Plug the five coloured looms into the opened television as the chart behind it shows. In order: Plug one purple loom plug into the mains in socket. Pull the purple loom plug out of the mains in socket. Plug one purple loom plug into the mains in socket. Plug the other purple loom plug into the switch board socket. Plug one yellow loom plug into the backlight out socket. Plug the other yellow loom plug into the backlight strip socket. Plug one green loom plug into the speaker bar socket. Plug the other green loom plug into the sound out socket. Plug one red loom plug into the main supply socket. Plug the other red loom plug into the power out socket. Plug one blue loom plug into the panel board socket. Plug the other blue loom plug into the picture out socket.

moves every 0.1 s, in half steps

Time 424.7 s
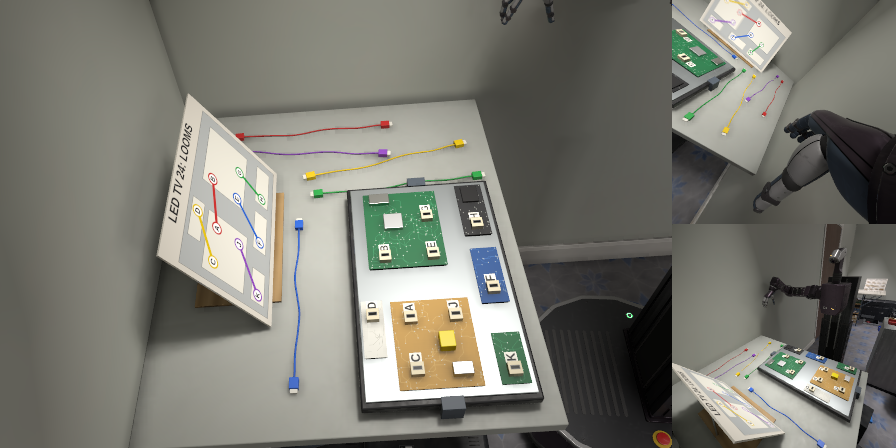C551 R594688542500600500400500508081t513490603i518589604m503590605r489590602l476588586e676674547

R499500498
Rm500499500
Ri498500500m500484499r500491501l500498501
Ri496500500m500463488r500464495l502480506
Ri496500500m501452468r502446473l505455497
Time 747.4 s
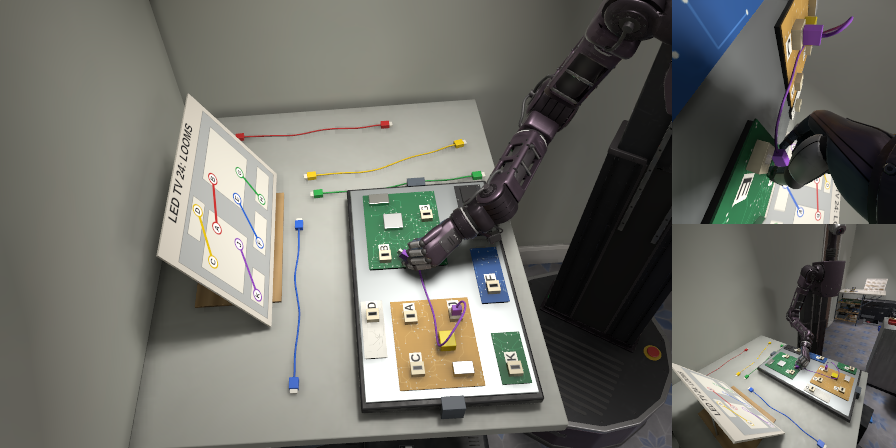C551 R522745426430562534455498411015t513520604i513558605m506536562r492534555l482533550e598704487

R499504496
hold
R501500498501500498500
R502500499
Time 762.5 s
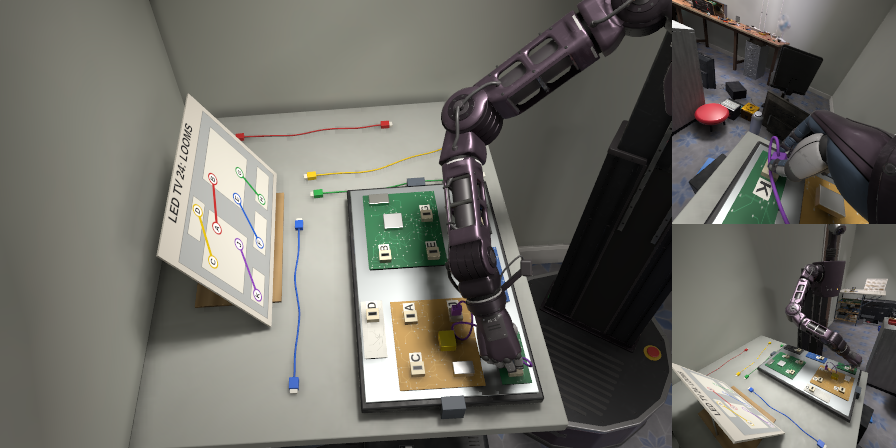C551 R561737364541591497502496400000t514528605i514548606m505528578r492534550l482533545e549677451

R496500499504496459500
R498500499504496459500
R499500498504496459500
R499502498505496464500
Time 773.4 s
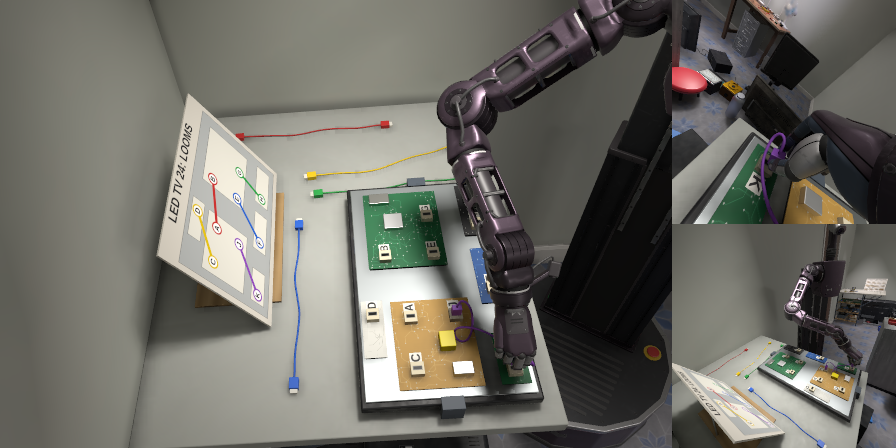C551 R562738364505600494502494400000t515528605i514548606m505528578r492534550l482533545e547674452

hold
R502500499499500496500
R502500501499498489500
R500500500500494479500
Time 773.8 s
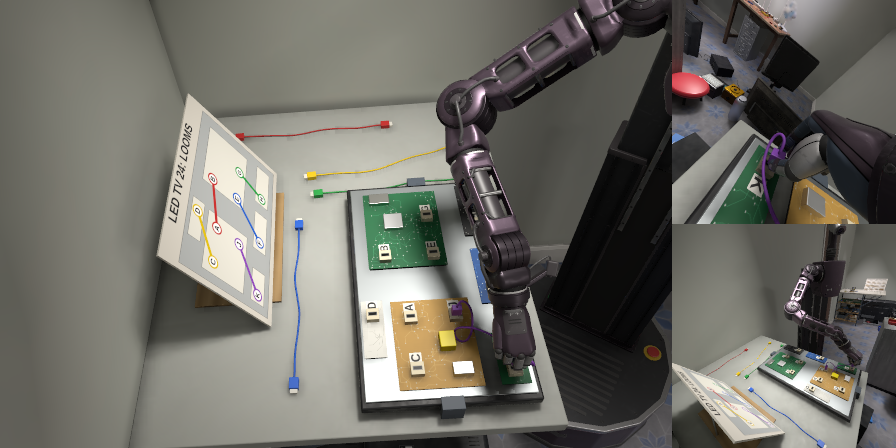C551 R562738364510599494503494400000t515528605i514548606m505528578r492534550l482533545e546674452

R496502501500492471500
R492502498500492465500
R492502498499492462500
R495500496499490462500
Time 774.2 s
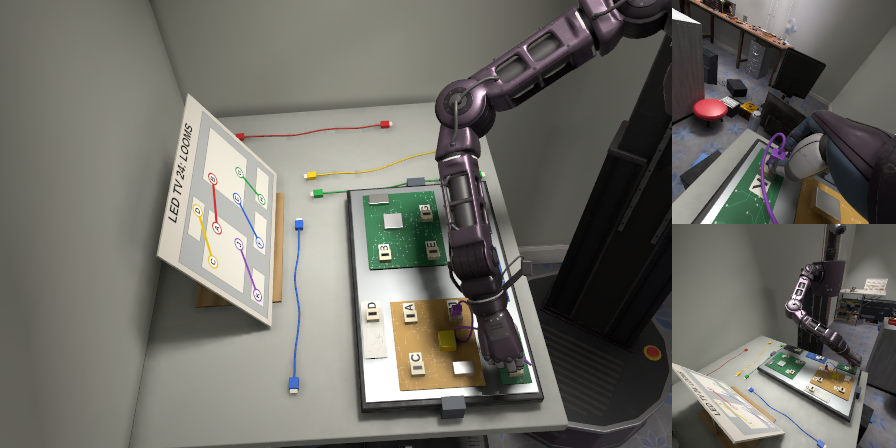C551 R561738364535594495507493401000t515528605i514548606m505528578r492534550l482533545e545671449

R499500498498490464500
R502500499497494474500
R502500501498496485500
R502500501500498492500
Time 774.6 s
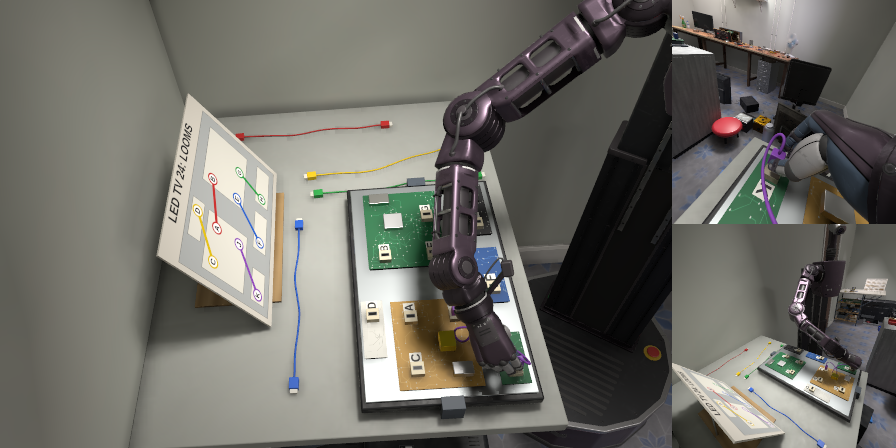C551 R561738364550587497510490401000t515528605i514548606m505528578r492534550l482533545e549676446

hold
hold
hold
hold
R502498501501504504500
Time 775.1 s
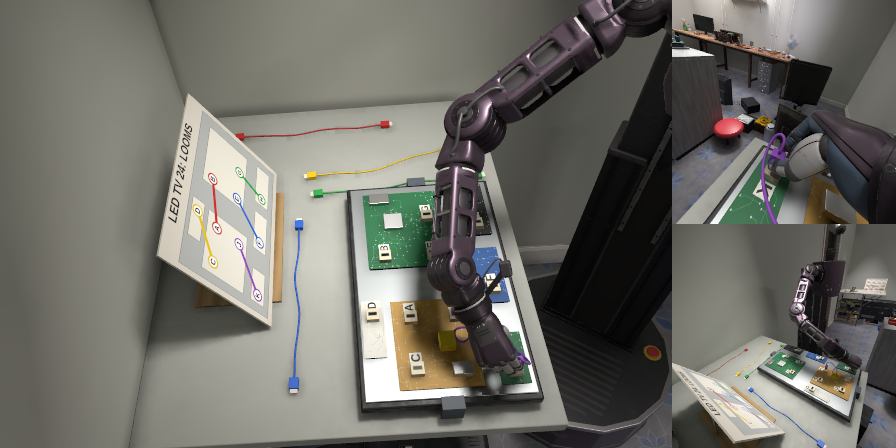C551 R561738364551586497510491401000t515528605i514548606m505528578r492534550l482533545e549677446

R504498501500506508500
R504498501500510513500
R503498503500512513500
R504498501499508510500
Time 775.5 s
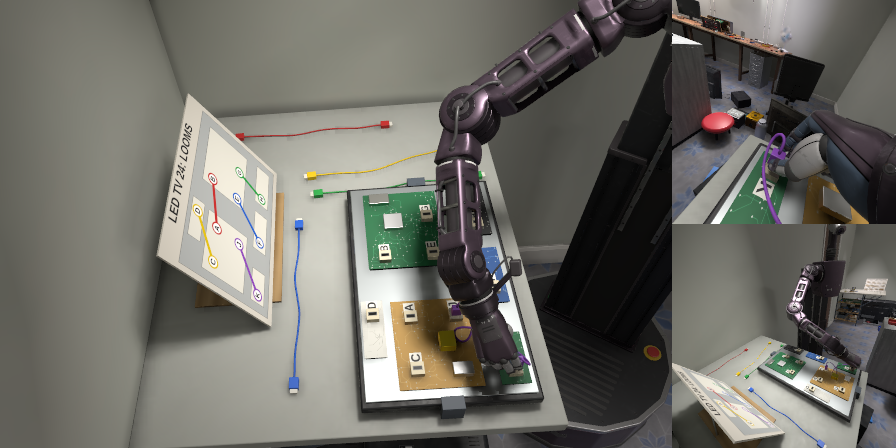C551 R561738364543590494503491400000t515528605i514548606m505528578r492534550l482533545e547675449

R502500501500504506500
R502504501
R502506501
hold
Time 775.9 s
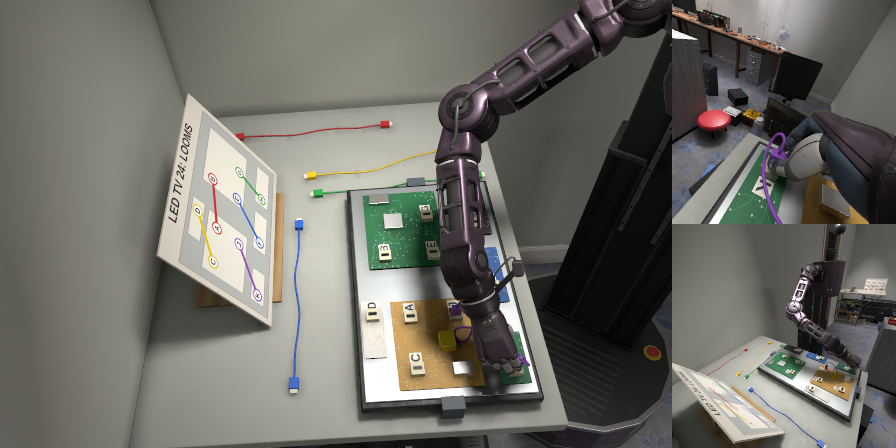C551 R561739364542591493503491400000t515528605i514548606m505528578r492534550l482533545e547674449

R504504501
hold
hold
hold
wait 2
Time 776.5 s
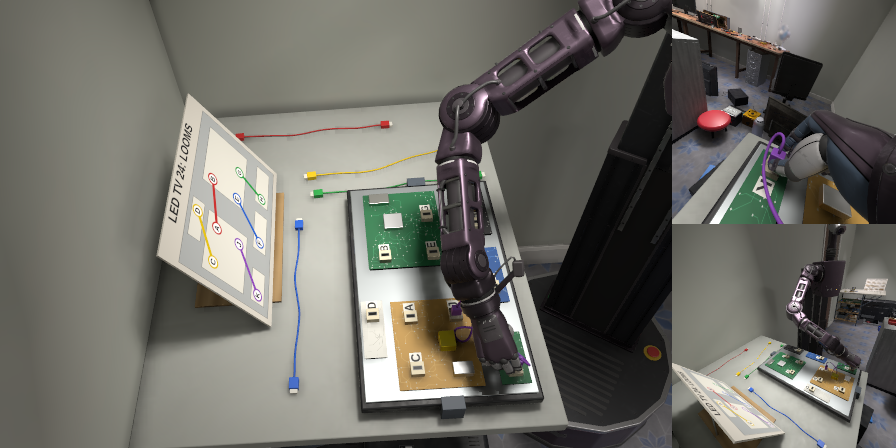C551 R561739364542591493503491400000t515528605i514548606m505528578r492534550l482533545e547674449

R502502499500500506500
R504502499500500515500
R506502502501500525500
R506502502500500534500
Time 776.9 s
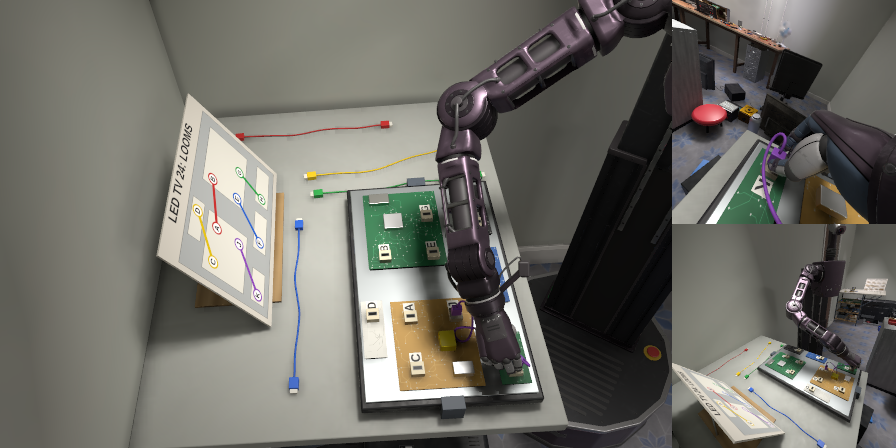C551 R561739364533594493503492400000t515528605i514548606m505528578r492534550l482533545e545672449

R508502502499500537500
R512502502498498541500
R510500501498500541500
R506502500499500539500
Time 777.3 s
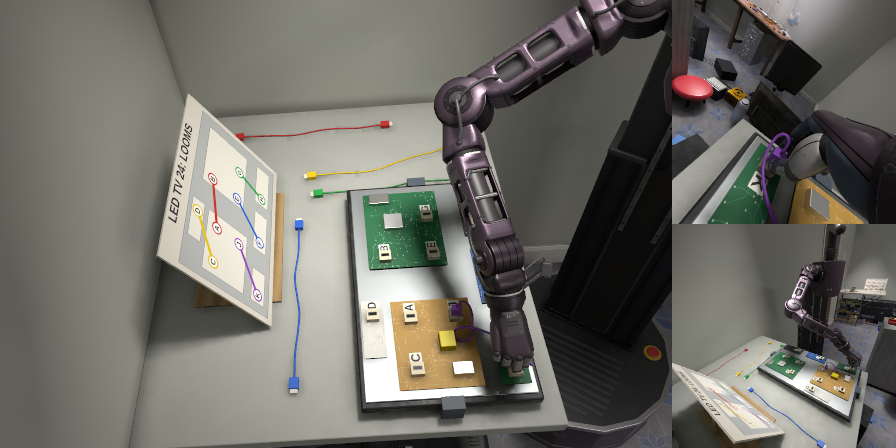C551 R562740364506599492506492401000t515528605i514548606m505528578r492534550l482533545e545671450

R504502499499500531500
R502502499500500521500
R500502500499502510500
hold
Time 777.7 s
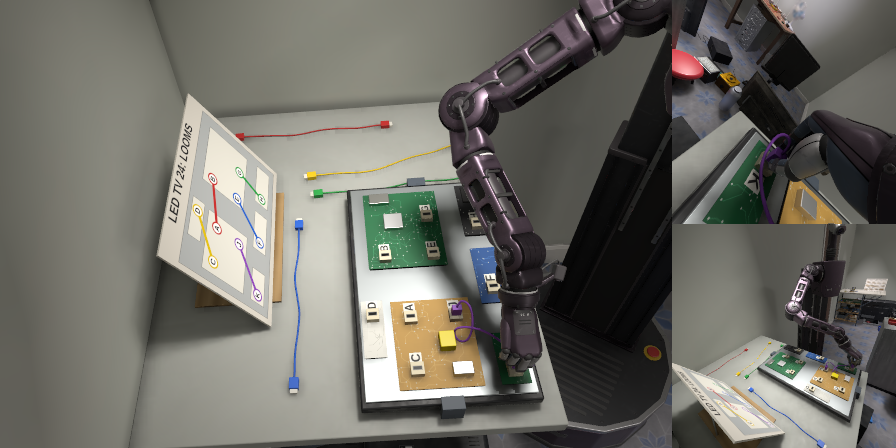C551 R562739364491599491507492401000t515528605i514548606m505528578r492534550l482533545e547675451

hold
hold
hold
Rm500500502
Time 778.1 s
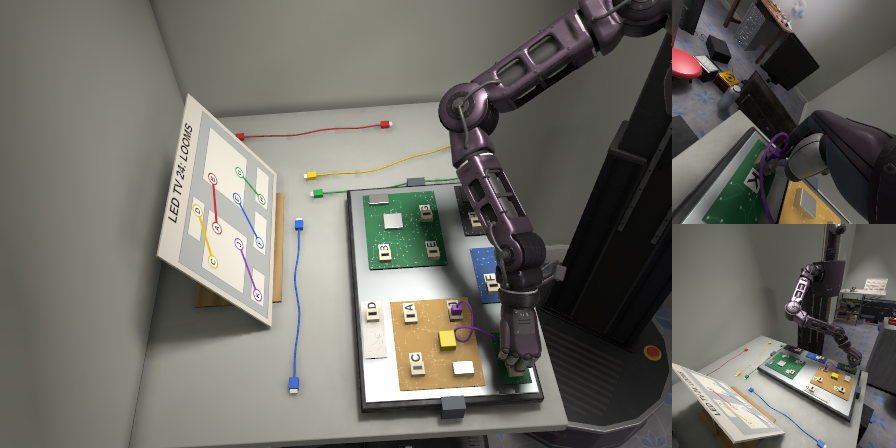C551 R562740364491599491507491401000t515528605i514548606m505528578r492534550l482533545e547675452

R500502500
R498502499
hold
hold
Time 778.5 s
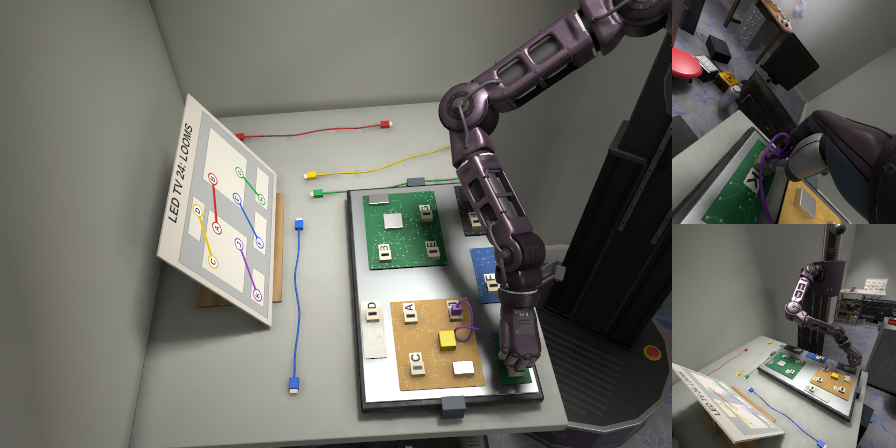C551 R562740364491599491507491401000t515528605i514548606m505528579r492534550l482533545e547675451

hold
hold
hold
hold
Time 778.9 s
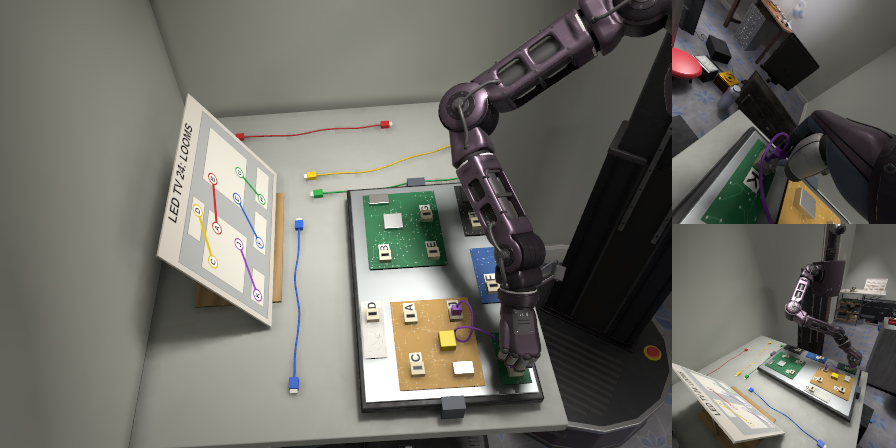C551 R562740364491599491507491401000t515528605i514548606m505528579r492534550l482533545e547675451

hold
hold
Rm500503507
hold
Rm500503507
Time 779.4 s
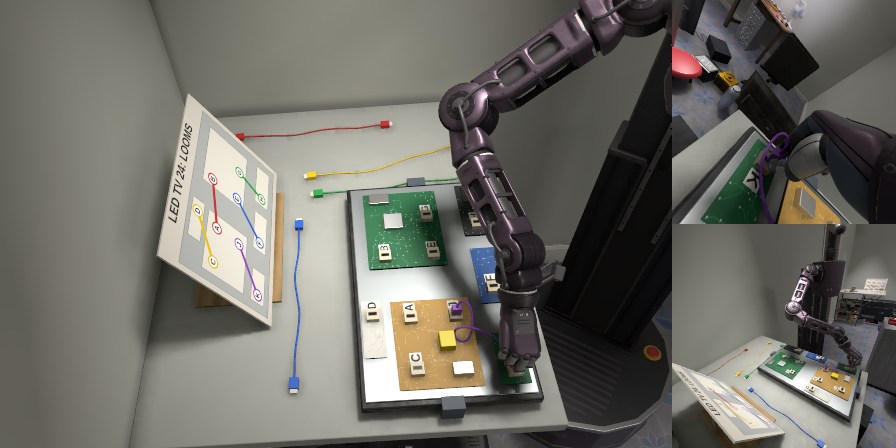C551 R561739364491599491507491401000t515528605i514548606m505530584r492534550l482533545e547675451

Rm499503507
Rm499503507
Rm499504507
hold
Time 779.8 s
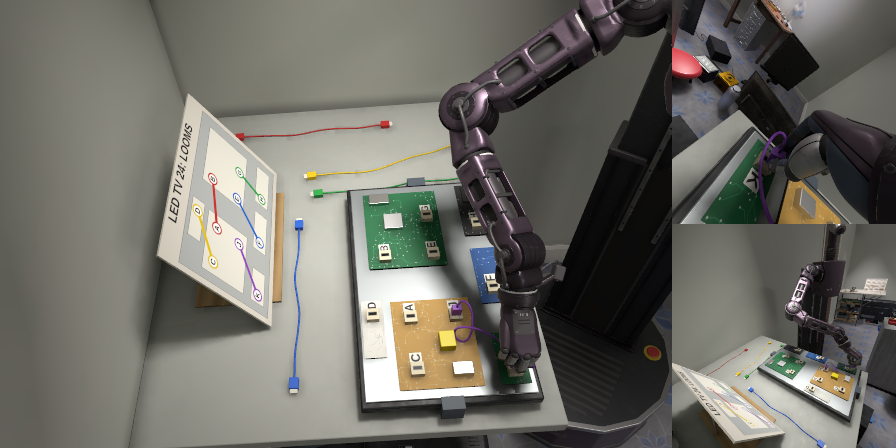C551 R562740364491599491507491401000t515528605i514548606m503533592r492534550l482533545e547675451

hold
Rm500498494
Rm500497494
Rm501497493
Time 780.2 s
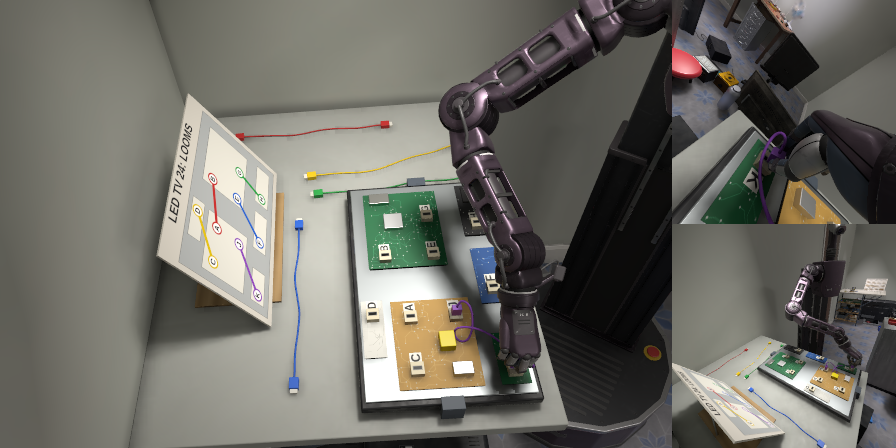C551 R562740364491599491507491401000t515528605i514547606m503531587r492534550l482533545e547675451

Rm501499499
Rm501500501
Rm500501503
Rm501496492
Rm501496491
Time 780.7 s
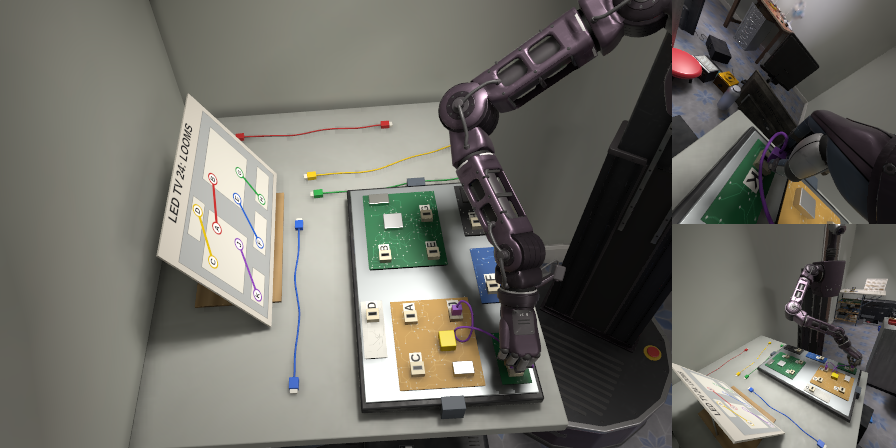C551 R561739364491599491507491401000t514528605i514548606m504530586r492534550l482533545e547675451

hold
R500504500
hold
hold
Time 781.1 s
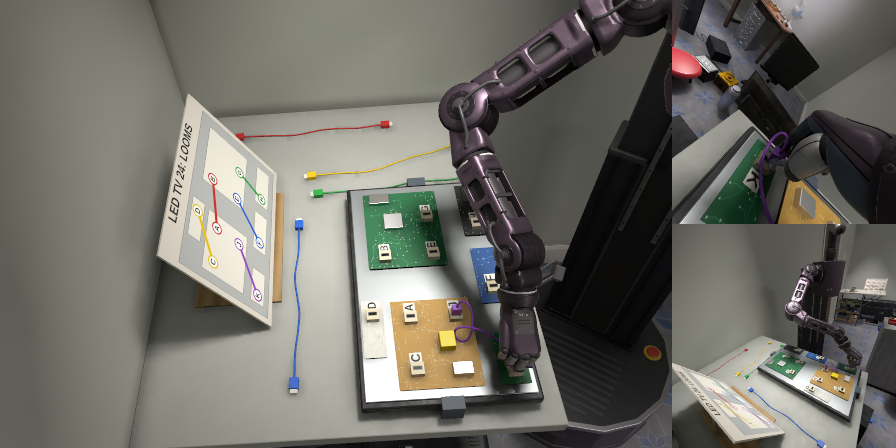C551 R561740364491599491507491401000t515528605i514548606m505528580r492534550l482533545e547675451

hold
hold
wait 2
R500500500
R500498500
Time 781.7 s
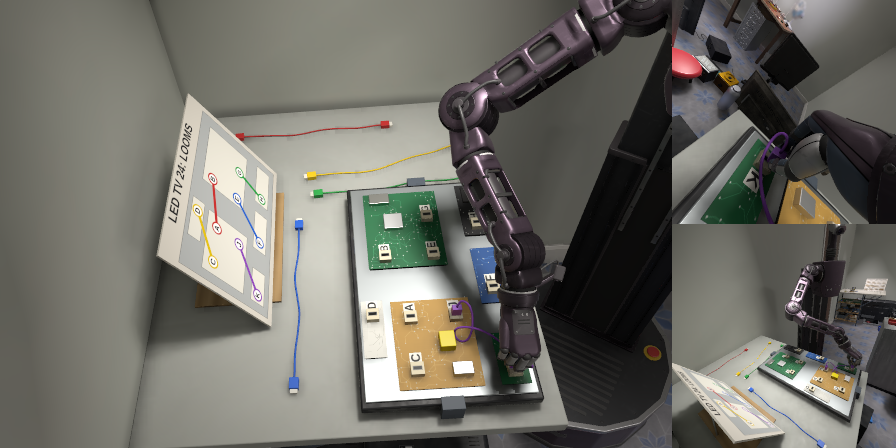C551 R561739364491599491507491401000t515528605i514548606m505528580r492534550l482533545e547675451

R498496499502500492500
R498492501501500484500
R498492501501502475500
R499496502502502467500
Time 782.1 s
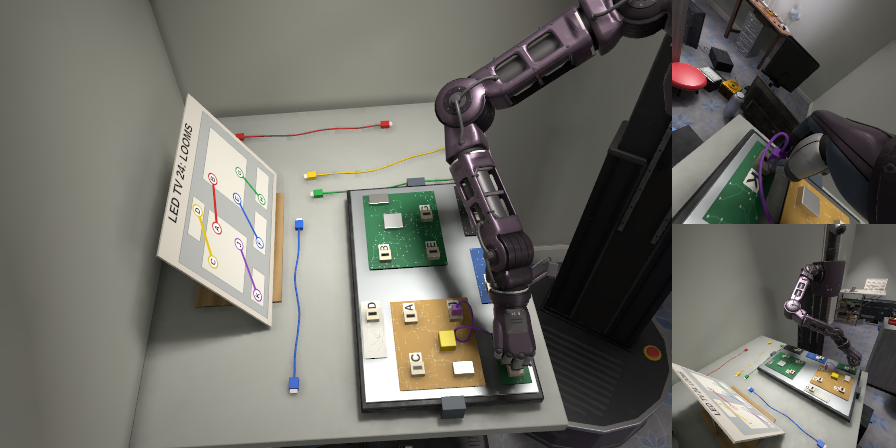C551 R561738364504600492505492400000t515528605i514548606m505528580r492534550l482533545e545672451

R498498499501502461500
R494500500502504459500
R494500500501504463500
R496498501502504465500
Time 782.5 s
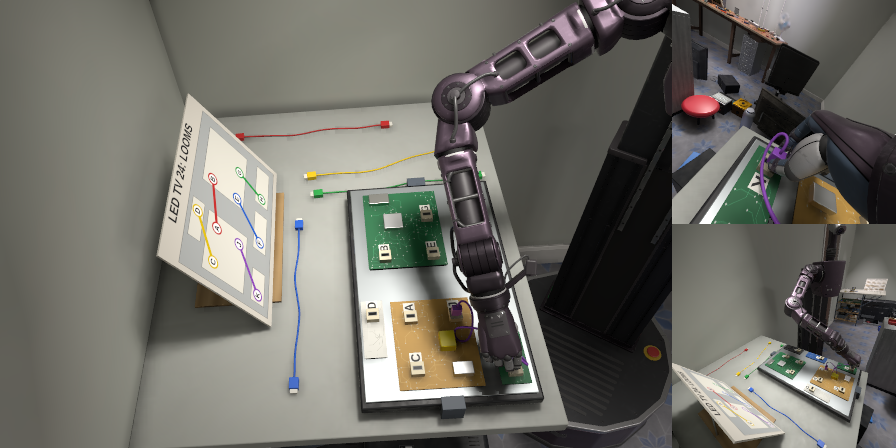C551 R560739364530595493501492400000t515528605i514548606m505528580r492534550l482533545e543667449

R500498500501502475500
R504498501499502483500
hold
hold
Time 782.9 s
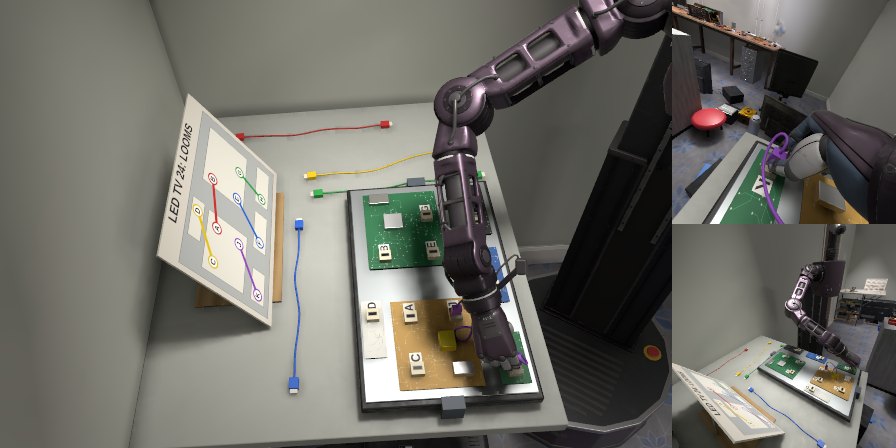C551 R560738364540591492499492400000t515528605i514548606m505528580r492534550l482533545e544670449

hold
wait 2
R504500499501498504500
R505500497500496508500
R507498498498494512500
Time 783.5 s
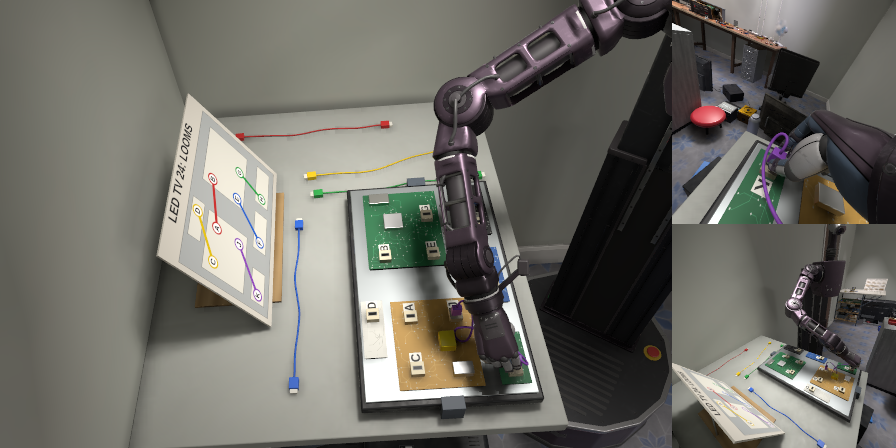C551 R561739364537593493501492400000t515528605i514548606m505528580r492534550l482533545e544670449

R507498498500492515500
R506500500498494512500
R504502499
R504506501
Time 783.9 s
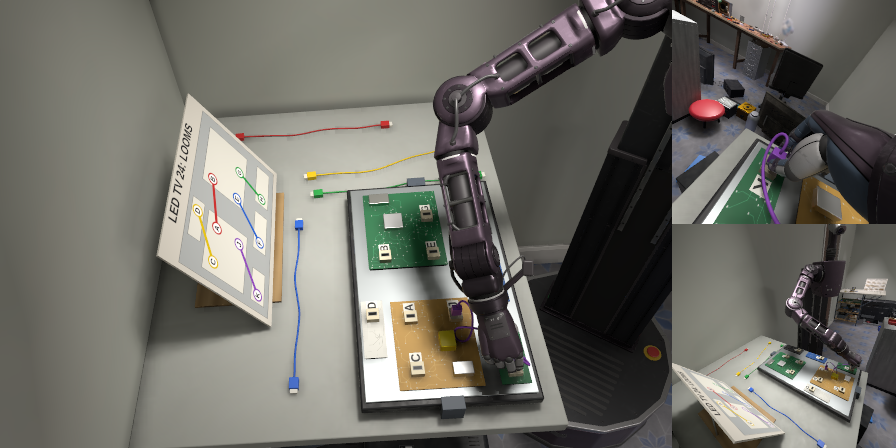C551 R561739364531595493505491400000t515528605i514548606m505528580r492534550l482533545e544668448

R502506499e500498494
R502506501e499498496
R502504501e501500498
R502504501502500501500e502502501
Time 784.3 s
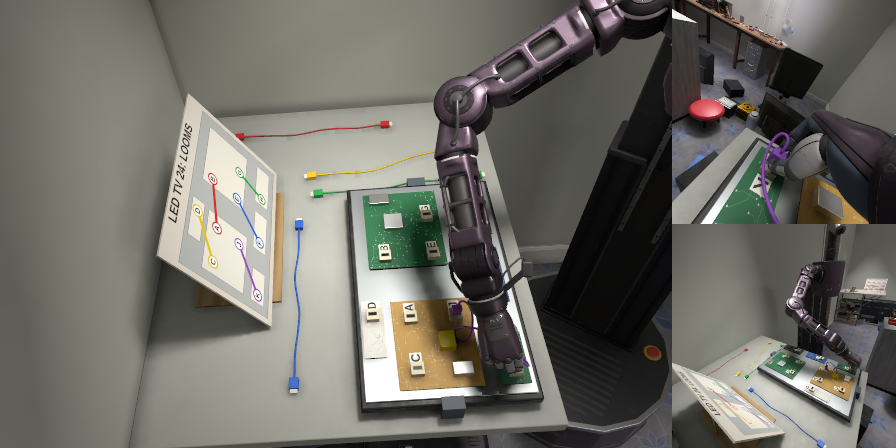C551 R561740364531595493505491400000t515528605i514548606m505528580r492534550l482533545e544668447

hold
hold
R504502501
hold
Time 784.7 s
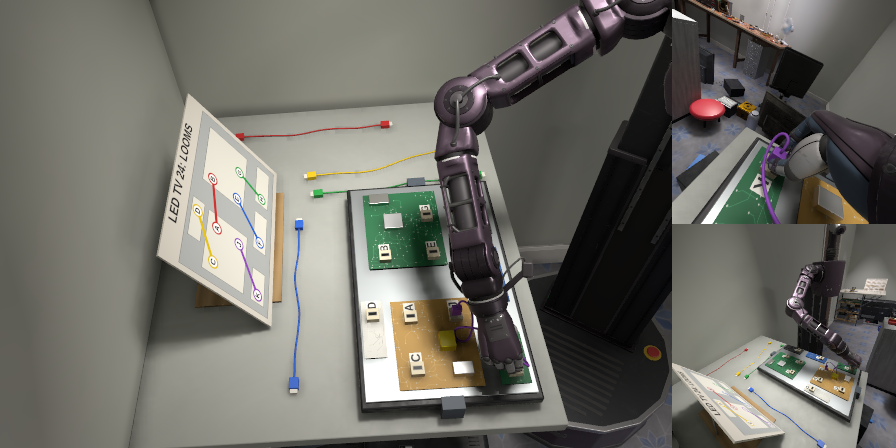C551 R561740364531595494504492400000t515528605i514548606m505528580r492534550l482533545e544668447

hold
hold
Ri502499500
Rt499511497
hold
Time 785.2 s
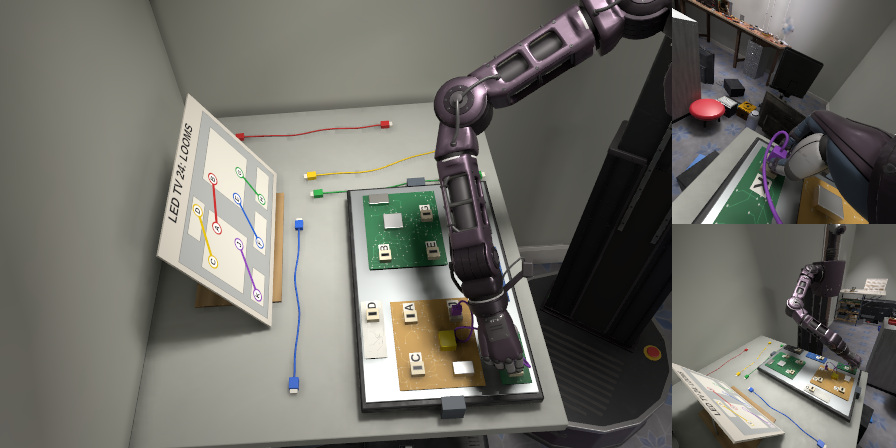C551 R561740364531595494504492400000t515530604i515551607m505528580r492534550l482533545e544668447

Rt498508498i500495498
Rt498508498i500494498
Ri501495498
hold
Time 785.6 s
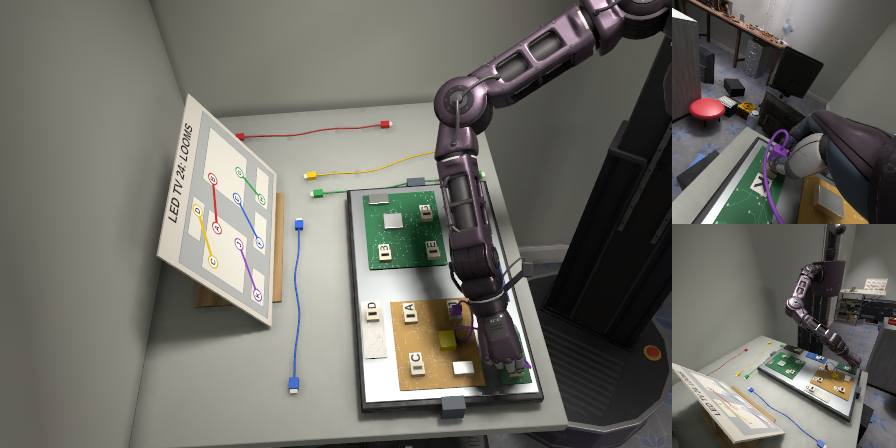C551 R561740364531595494504492400000t515531604i516551607m505528580r492534550l482533545e544668447

hold
hold
Rt498502499i498494498m500503489r500500506l500500505
Rt498508498i498488496m500508482r500500505l500500504
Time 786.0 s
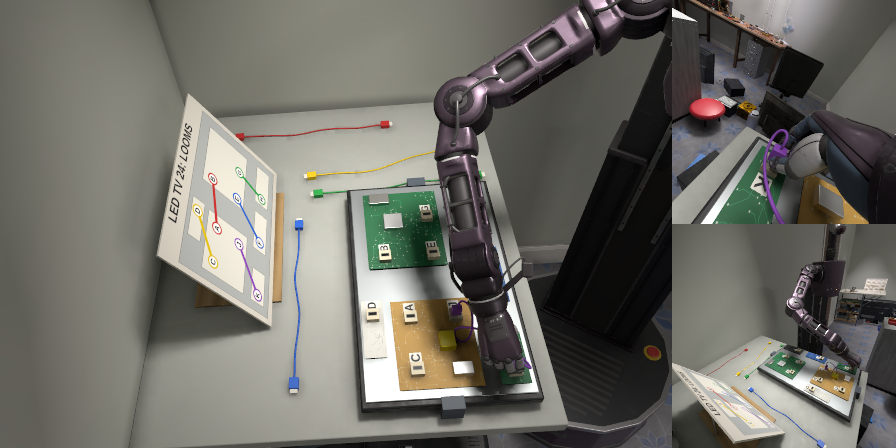C551 R561740364531595494505492400000t515531604i515551606m505529574r492533552l482532547e544668447

Rt499514495i500482493m500506482r500501501l500501501
R502502499t500517494i502480492m500503490r500500498l501500498
Rl501500498
Rm500500497r500500498l501500498
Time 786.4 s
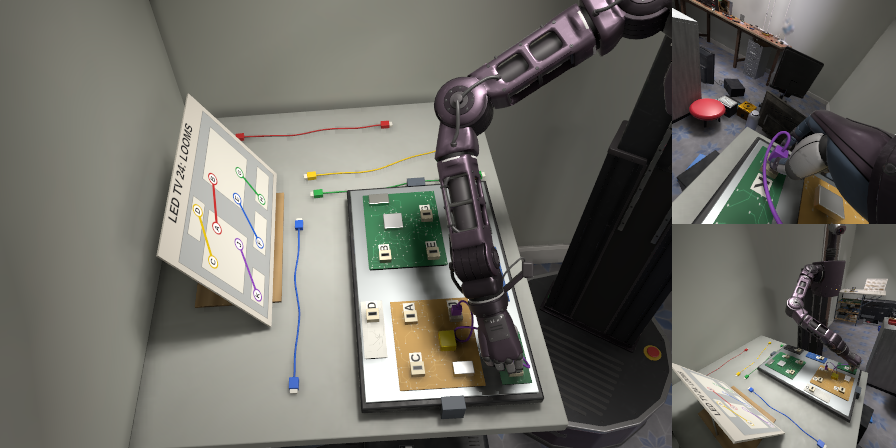C551 R561740364531595494505492400000t514530605i513549606m505534560r492534552l483533547e544668447

R502504499m500500497r500500498l500500498
hold
Rm500500497r500500498l500500498
hold
hold
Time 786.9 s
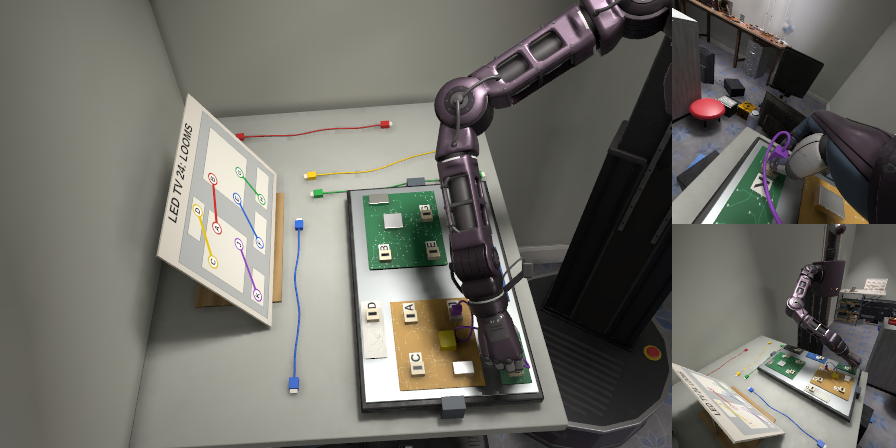C551 R561740364531595494505492400000t514530605i513549606m505535556r492534549l482533544e544668447

R502504501t501521491i504478490m500501498r500501499l500501499
R501506502t501522490i504477489
R503506503
R503506503i504476489m500501499r499501499l500501499
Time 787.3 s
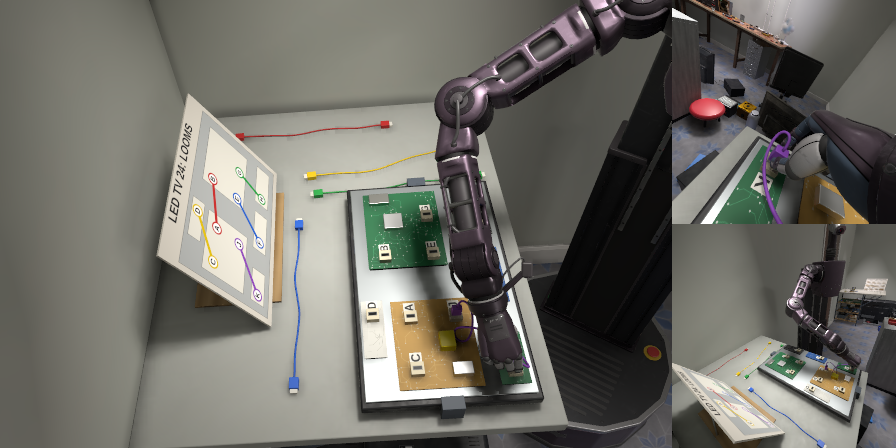C551 R561740364531595494504492400000t514531604i514550606m505536554r492535548l482534543e544668447

R503508503
hold
hold
Rm500501499r500501499
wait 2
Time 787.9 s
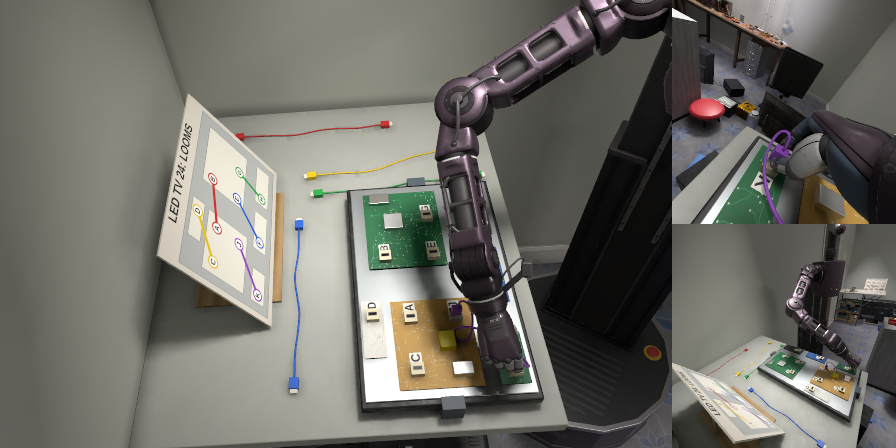C551 R561740364531595493504492400000t514532604i514550606m505537553r491536547l482535543e544669447

hold
R503508503500500506500t502524489i504473487
R505508504498500514500t502525488i504472486
R507510504497500522500e494490500
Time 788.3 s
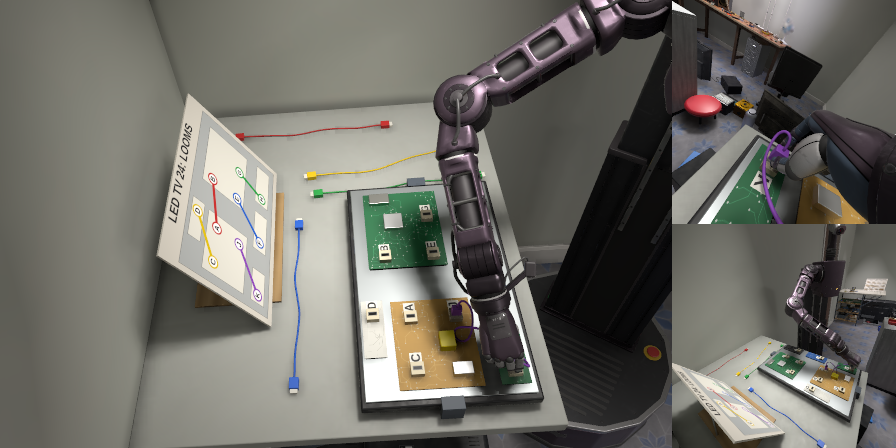C551 R561740364525597492505490401000t514532604i514550606m505537553r491536547l482535543e543667447

R511510505496500528500e502510513
R511510505496502532500
R509510505495504536500
R505510504494504534500
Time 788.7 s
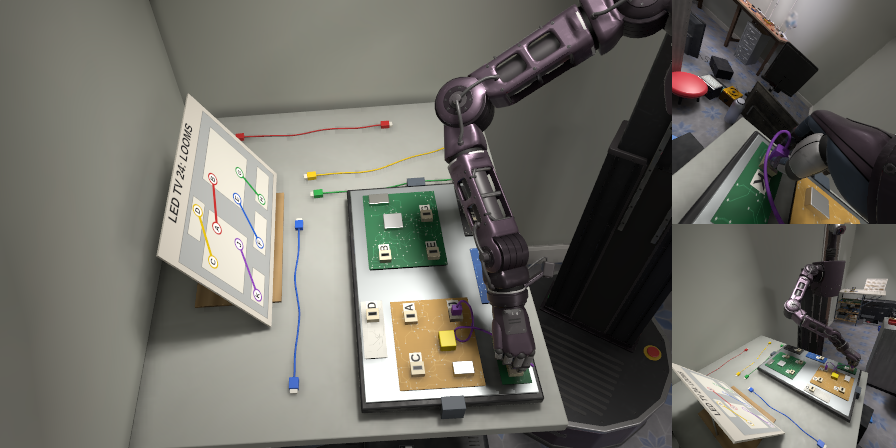C551 R562740364502599488506487401000t514532604i514550606m505537553r491536547l482535543e545672451

R501510502496504526500
R499510502498502514500
R498510501500502506500
hold
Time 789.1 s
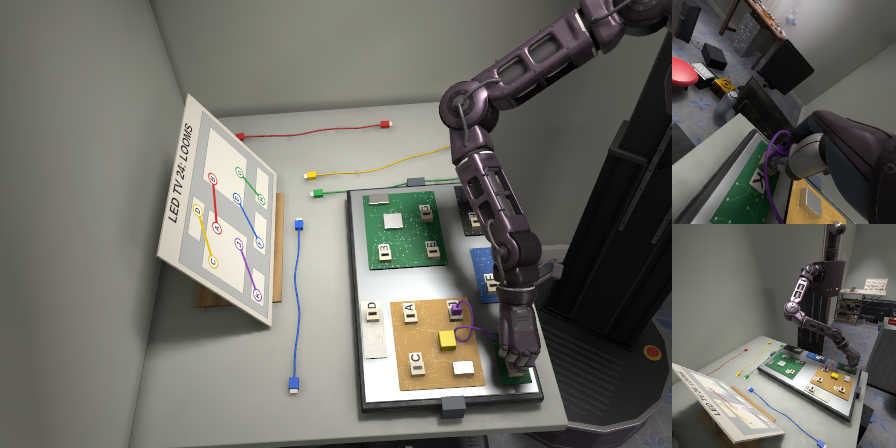C551 R562740365494599485506486401000t514532604i514550606m505537553r491536547l482535543e547676454

hold
hold
R495510503
R493510502
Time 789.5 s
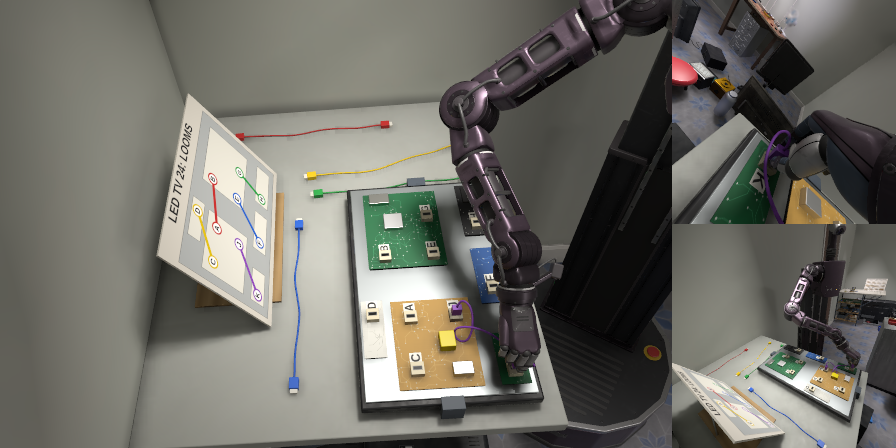C551 R562740365494599485506486401000t514532604i514550606m505537553r491536547l482535543e548676454

hold
R491510502
hold
hold
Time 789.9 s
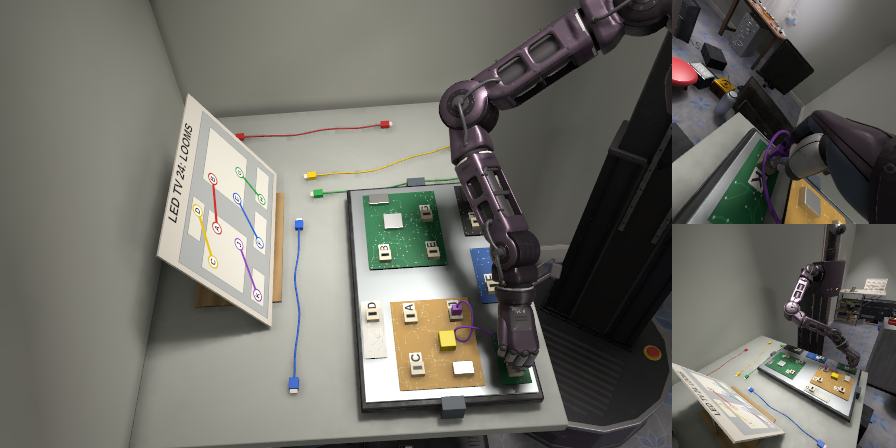C551 R562740365494599485506486401000t515532604i514550606m505537553r491536547l482535543e547676454

hold
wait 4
Rm499499505
Rm500500505
Rm500500505
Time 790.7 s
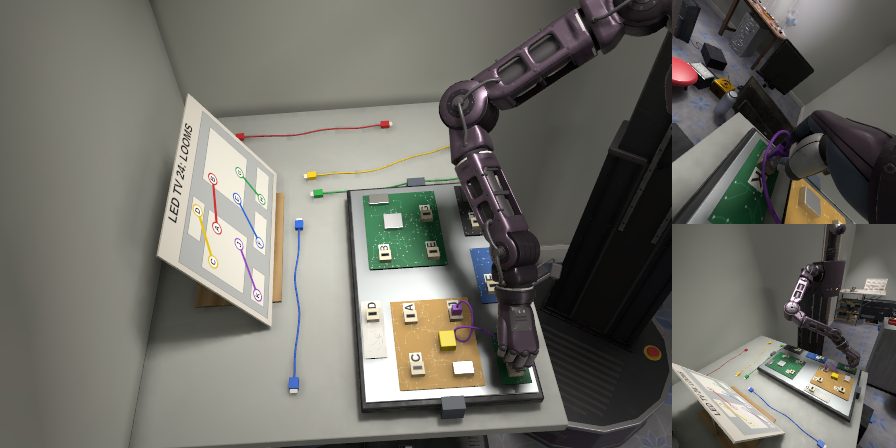C551 R562740365494599485506486401000t515532604i514550606m505537557r491536547l482535543e547676454

Rm500500505
hold
Rm500499504
Rm500499503
hold
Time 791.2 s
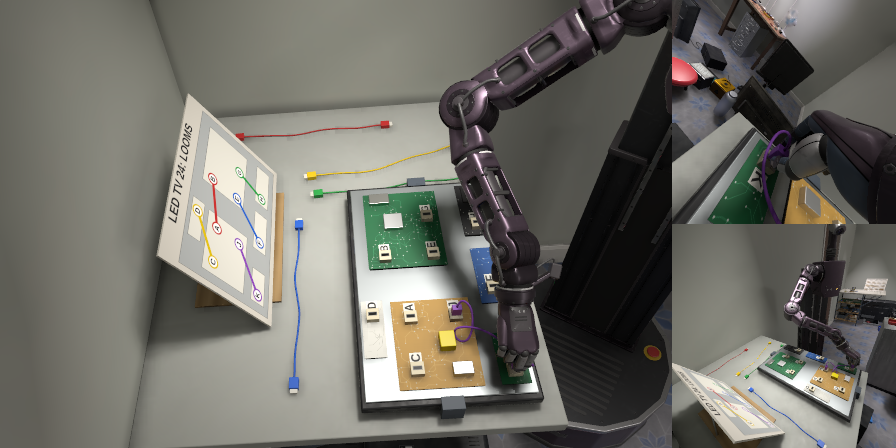C551 R562740365494599485506486401000t515532604i514550606m505536563r491536547l482535543e547676454

hold
R493512502502500494500m500497506
R493514502502498488500
R493514502501498484500m500497507
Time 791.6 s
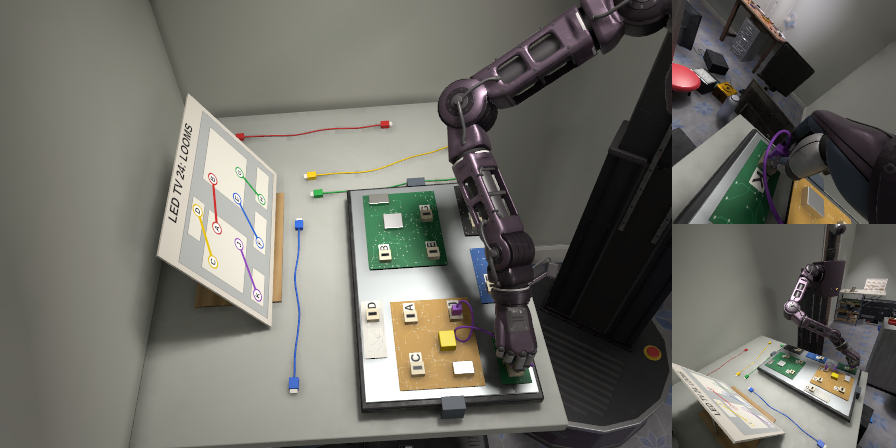C551 R562741365500599485506485401000t515532604i514550606m505533569r491536547l482535543e547675454

R491514502500500485500m500498507
R493516502500500492500m500498507
Rm500499507
hold
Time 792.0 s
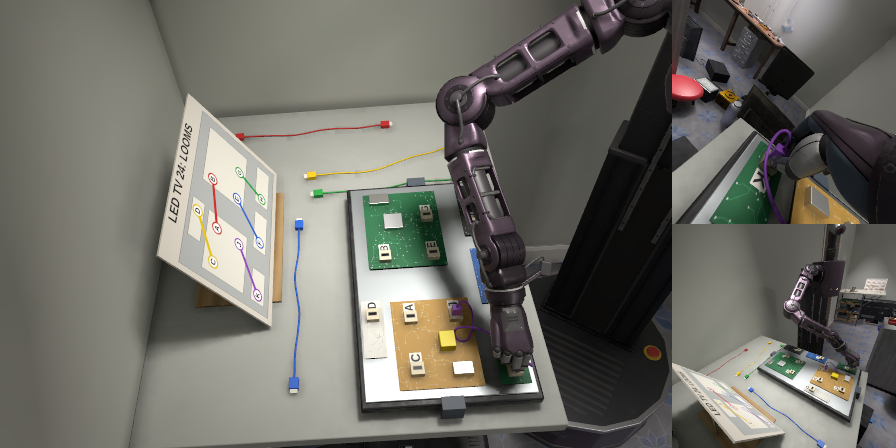C551 R562741365506599484506484402000t515532604i514550606m505531577r491536547l482535543e545673453

hold
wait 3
R496512501t498502499i500494498m500504487r500498508l501498507
R498506501t498507498i501489496m500505484r500498507l501499506
R499496504t499509497i502486495m500504486r500499503l500500502
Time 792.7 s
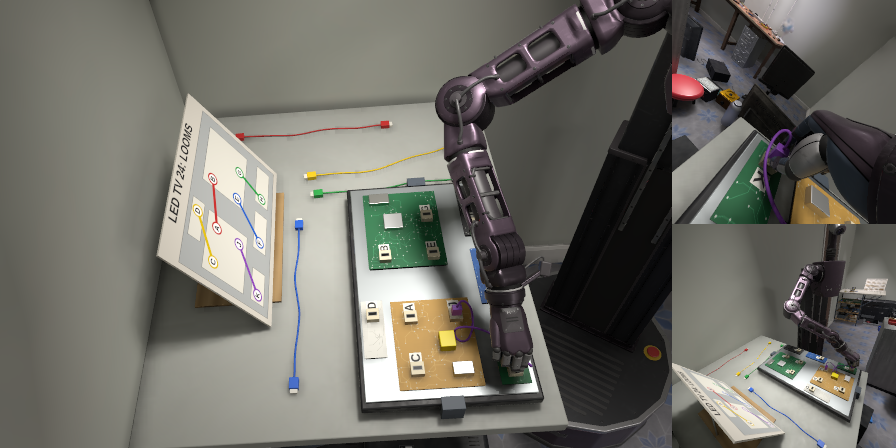C551 R562741365506599485506484401000t515531604i513551606m505534564r491534553l482533548e545672453

R501480504i502486495r500500498l500500498
R502466507m500500497l500500498
R503460509m500500497r500500498l500501498
R504468507
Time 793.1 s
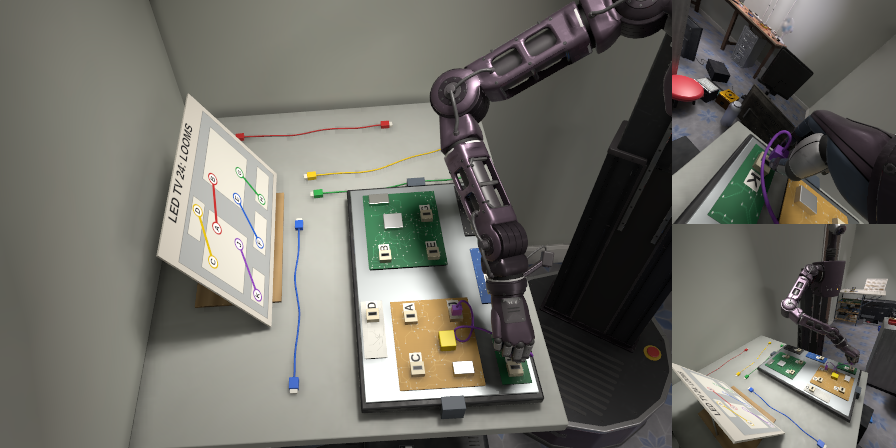C551 R561735366505599485506485401000t514530604i513550606m505535559r492534550l482534545e543670456

R503480503m500500497r500501498l500501498
R504490501
hold
Rm500500497r500501498l500501499
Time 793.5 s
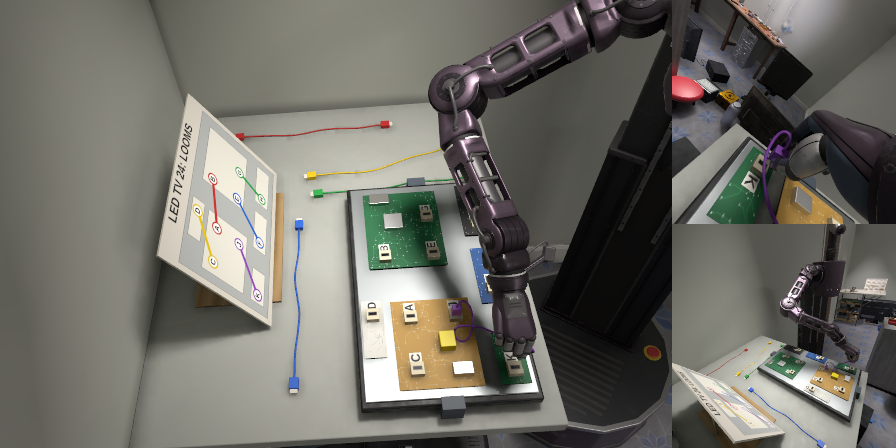C551 R562733367505599485506485401000t514530604i513550606m505535557r492535548l482535544e543669457

hold
R502500501
hold
Rm500501499
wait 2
R502490501
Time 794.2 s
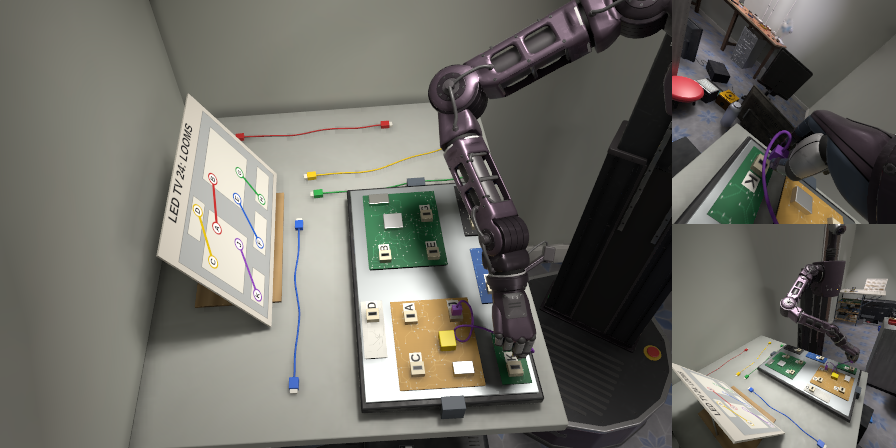C551 R561733367505599485506485401000t514530604i513550606m505536554r492536547l481535543e543669457

R500480500m500501499
R487464502501502504500
R469452505502504509500
R447444511501504517500
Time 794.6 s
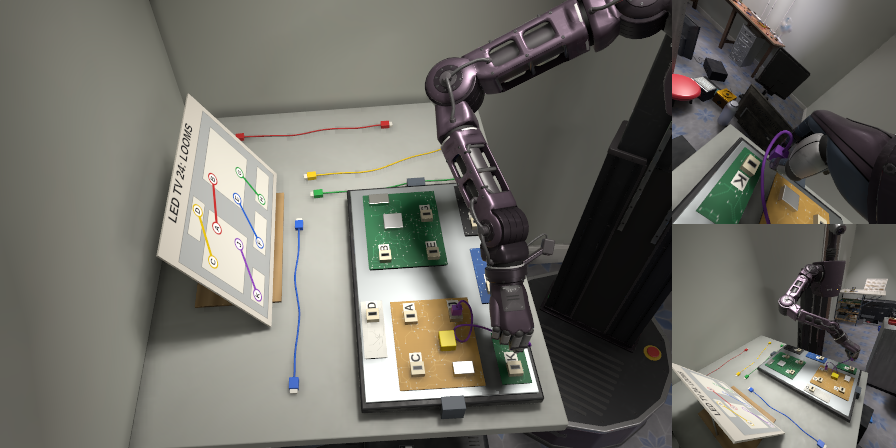C551 R558726367502599485505485401001t514530604i513550606m505537553r492536547l481535543e541665458

R428444518503504526500
R419452528505504533500
R415464539506504535500e485460535
R417480554505506537500e491468545
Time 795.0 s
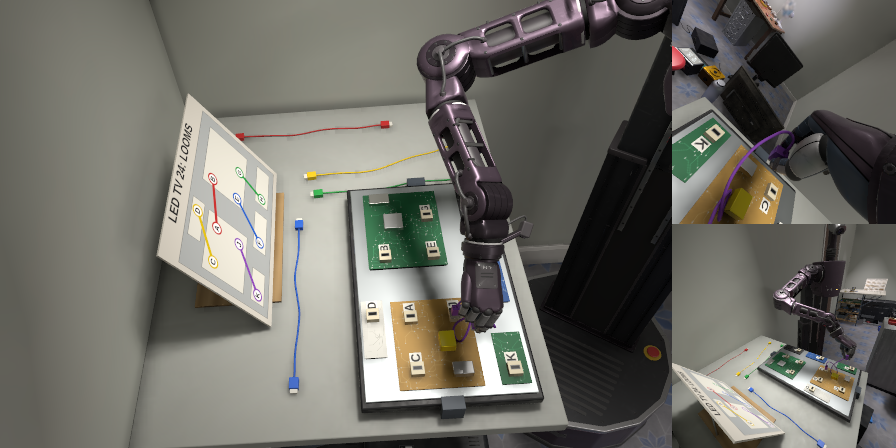C551 R539716374478597489505489401001t514530604i513550606m505537553r492536547l481535543e537656467

R422494566505508537500
R426504578504512535500
R430510585505514533500
R434516587503516530500
